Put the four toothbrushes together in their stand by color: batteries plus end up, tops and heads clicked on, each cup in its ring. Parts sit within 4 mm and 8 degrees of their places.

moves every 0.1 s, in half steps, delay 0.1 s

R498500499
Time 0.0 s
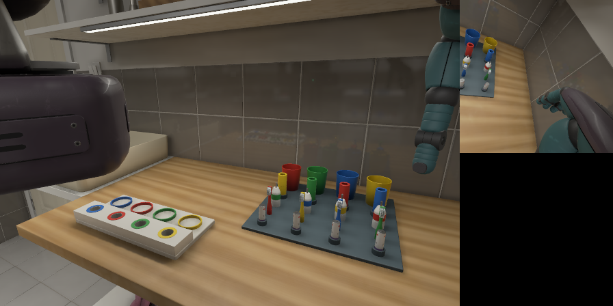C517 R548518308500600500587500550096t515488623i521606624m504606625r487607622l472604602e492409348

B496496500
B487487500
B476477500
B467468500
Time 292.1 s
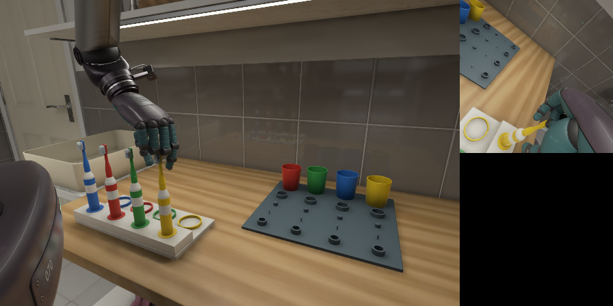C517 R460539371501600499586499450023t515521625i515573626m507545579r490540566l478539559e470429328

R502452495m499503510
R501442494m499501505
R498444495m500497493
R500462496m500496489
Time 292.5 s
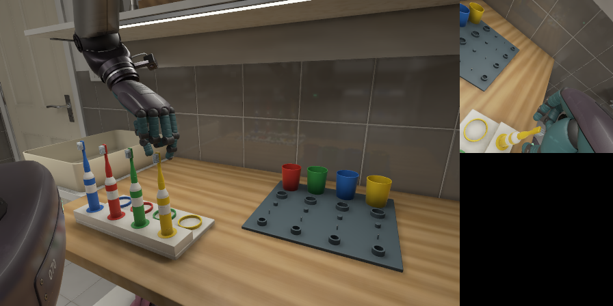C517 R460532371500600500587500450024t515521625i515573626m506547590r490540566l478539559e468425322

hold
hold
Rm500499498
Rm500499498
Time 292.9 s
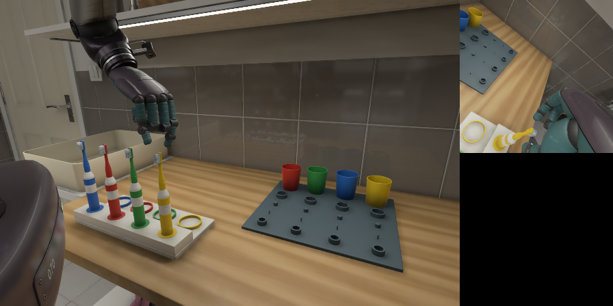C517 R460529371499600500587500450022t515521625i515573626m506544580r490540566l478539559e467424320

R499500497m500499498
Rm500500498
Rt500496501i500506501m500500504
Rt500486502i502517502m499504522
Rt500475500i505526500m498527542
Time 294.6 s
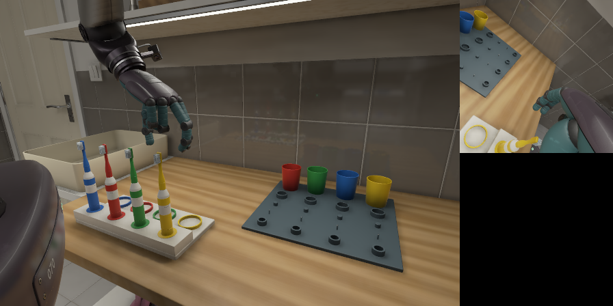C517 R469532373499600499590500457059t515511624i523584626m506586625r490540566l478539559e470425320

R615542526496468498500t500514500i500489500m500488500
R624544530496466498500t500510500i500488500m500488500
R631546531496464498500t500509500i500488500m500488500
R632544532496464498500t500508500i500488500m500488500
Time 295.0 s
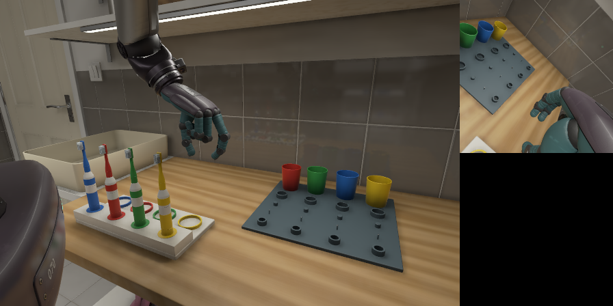C517 R486539378500600497596499472034t515524624i523571626m506573625r490540566l478539559e478429320

R633544530496464498500t500504500i500494500m500493500
R633542530496464498500t500502500i500496500m500495500
R634540533498464499500t500502499i500497499m500498499
R634538533498462499500t502520493i499489496m500490496r500500498l501500499
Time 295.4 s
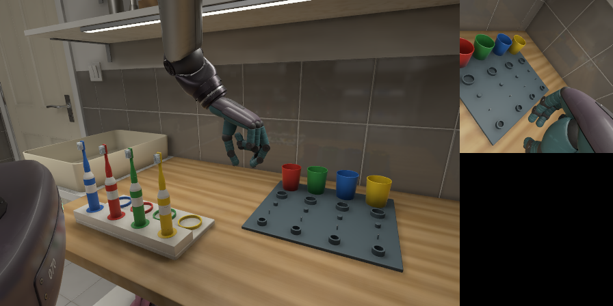C517 R510547384501600494600499494019t515529624i523563625m506565625r490540566l478539559e487435320

R637536532496462498500t500506499i500496499m500497499r500499500l501500500
R637532532496462498500t502520493i499490497m500490496r500500498l500500498
R637528532496462498500t499490503i501506502m500504502r500500501l500500501
R639524532499462497500t499490503
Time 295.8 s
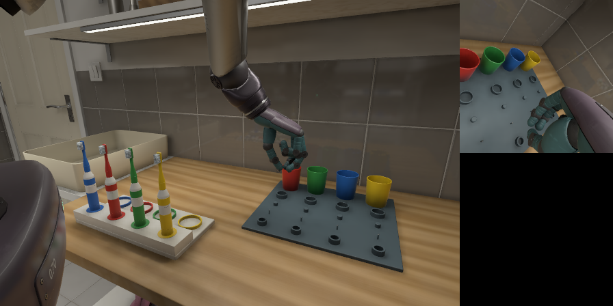C517 R532552389502600492599499516004t516540621i523558624m506559623r490540565l479539559e496443319

R639522532499462497500
R641520533499462497500m500502501
R641516533496462498500
R641510533496462498500
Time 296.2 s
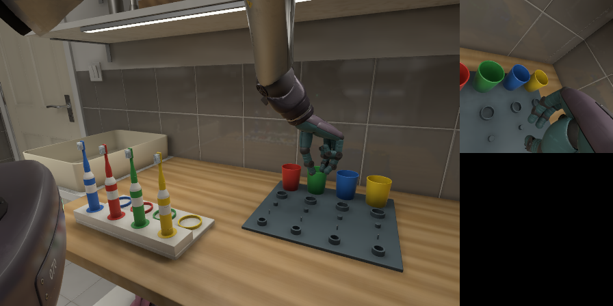C517 R551555394504599490594500533017t515531624i524563625m506563625r490540566l479539560e504452317

R638506534496462498500
R634504533498464499500
R628504532499466497500
R610506524499470497500
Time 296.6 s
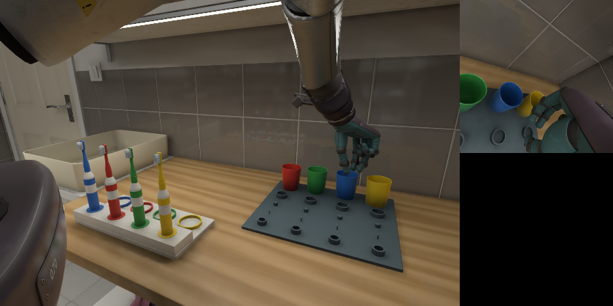C517 R575557401506599489584501554018t515530624i524563625m506563625r490540566l479539560e512467316

R586512518499476497500
R554520511
R528526506
R513522501
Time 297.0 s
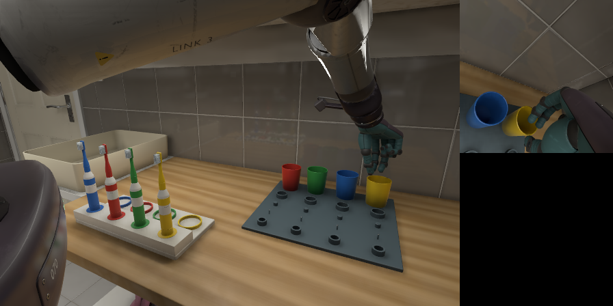C517 R584560403508599489580501560018t515530624i524563625m506563625r490540566l479539560e515478318

hold
hold
R499500497
hold
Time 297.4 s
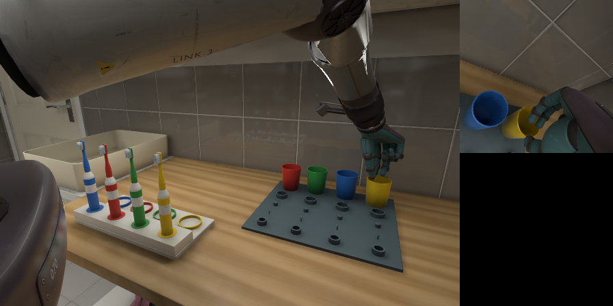C517 R585562403508599489580500560018t515530624i524563625m506563625r490540566l479539560e515480319

hold
R499508497500498500500
R501518498
R501532498
R501538498
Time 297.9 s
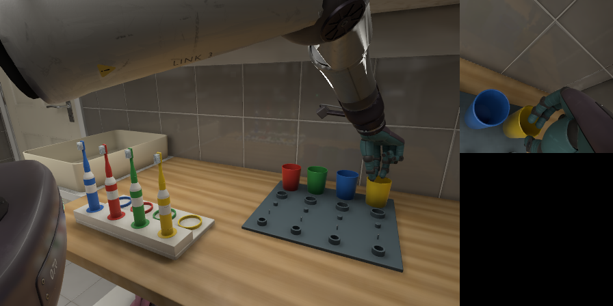C517 R585564403508599489579500561018t515530624i524563625m506563625r490540566l479539560e516482319

R499538497
R499532497
R499520497
hold
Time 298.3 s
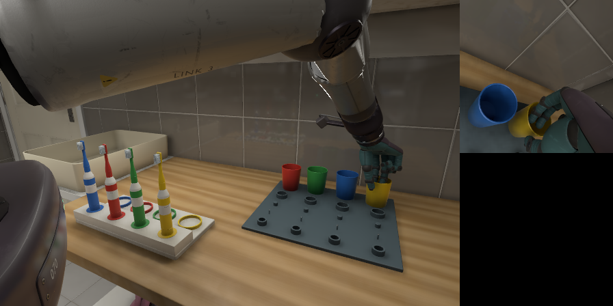C517 R585570403508599489579500561018t515530624i524563625m506563625r490540566l479539560e516485320

hold
hold
hold
Rt501509500i497489499m498489498
hold
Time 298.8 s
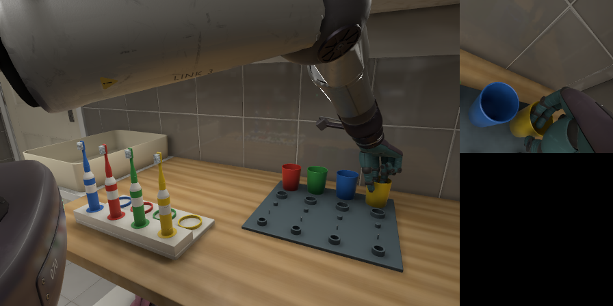C517 R585570403508599489579500561014t515532624i523561625m506561625r490540566l479539560e516485320

Rm499491499
Rt500504500m500496499
Rt499506500i499495499m500496500
Rt499508499i499493498m500495499
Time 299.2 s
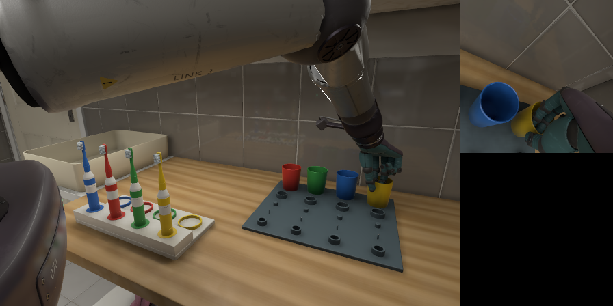C517 R585570403508599489579500561002t516537625i521554625m504553624r490540566l479539560e516485320

Rt499511498i499492498
Rt500513496i500491497m500495498
Rt500515494i500491496m500496497
Rt500516492i500494496m500496496
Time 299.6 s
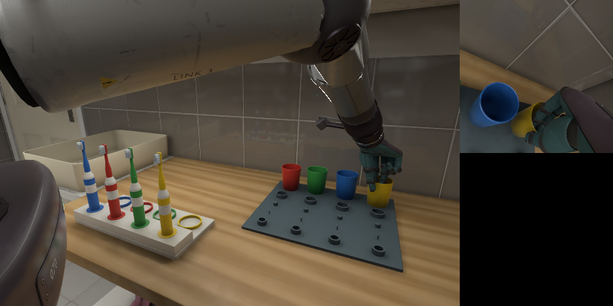C517 R585570403508599489579500561000t515537625i521552625m504552624r490540566l479539560e516485320

hold
hold
hold
hold
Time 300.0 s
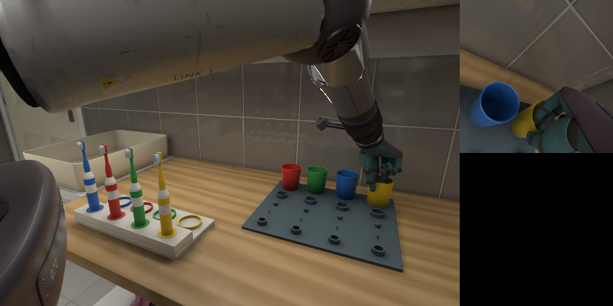C517 R585570403508599489579500561000t515538624i521553624m504553623r490540566l479539560e516485320

R496484498
R491468496500502500500
R474446491500506500500
R453432484501510498500
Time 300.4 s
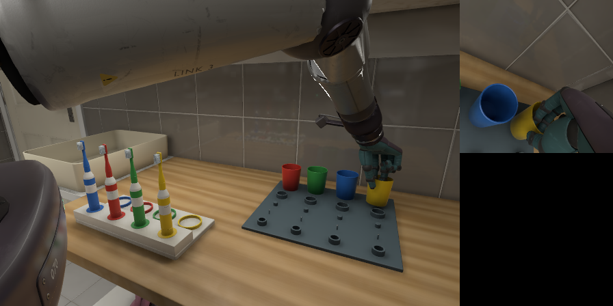C517 R584567403508599489580500560000t515538624i521554624m504553623r490540566l479539560e516482319

R424428473501516498500
R399432467501520498500
R382442459501524498500
R372452457500526500500
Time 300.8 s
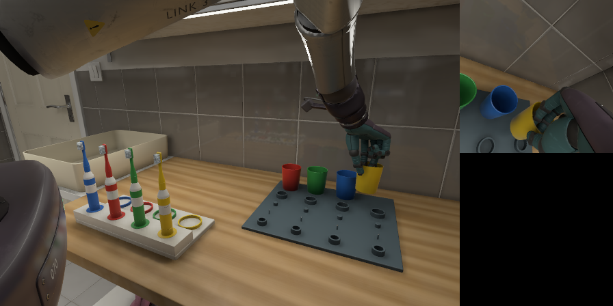C517 R570556399508599489585499552000t515538624i521554624m504553623r490540566l479539560e511463315

R368462457500528500500e442398499
R365468459498528499500
R362474461499528497500
R362478461499530497500
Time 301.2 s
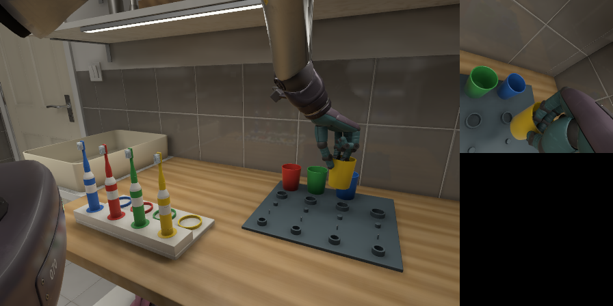C517 R546550391507599488593498537000t515538624i521554624m504553623r490540566l479539560e502448315

R360482465501530498500
R359486469501530498500
R357490472500532500500
R357494479498532499500
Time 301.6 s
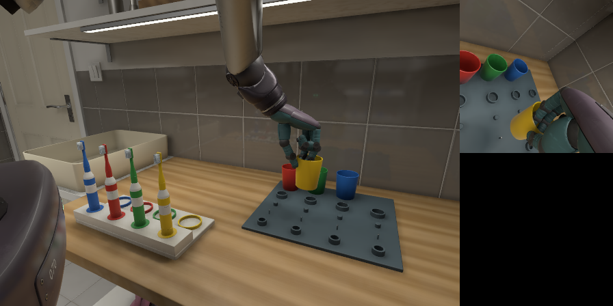C517 R527548387507599487597496523000t515538624i521554624m504553623r490540566l479539560e492439318

R357498483498532499500
R355502487499534497500
R354506490501534498500
R354508495501534498500
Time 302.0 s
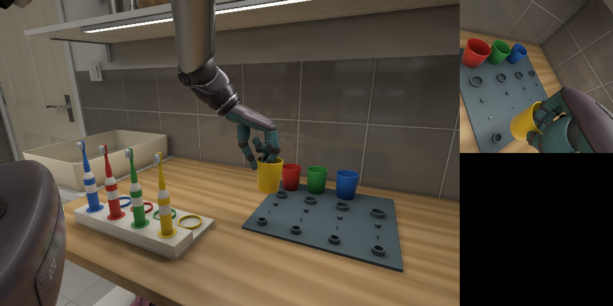C517 R501548385505599486600495502000t515538624i521554624m504553623r490540566l479539560e485437325

R354512499501534498500
R357518503498536499500
R360524506498536499500
R368530508499534497500
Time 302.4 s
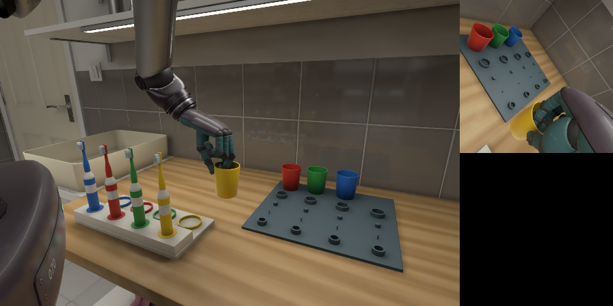C517 R481551386504599486599494485000t515538624i521554624m504553623r490540566l479539560e478440336

R388538508499528497500
R413544505501522498500
R445548502500514500500
R470546498
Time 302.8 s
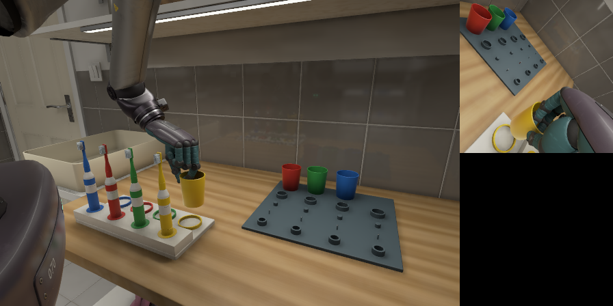C517 R466558387503599485596493471000t515538624i521554624m504553623r490540566l479539560e473447347

R487534499
hold
R499506497
hold
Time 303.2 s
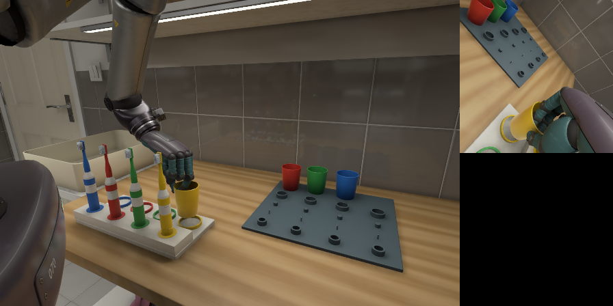C517 R464562387503599485595493470000t515538624i521554624m504553623r490540566l479539560e472451349

hold
hold
R501510498
R502520501
R502528501
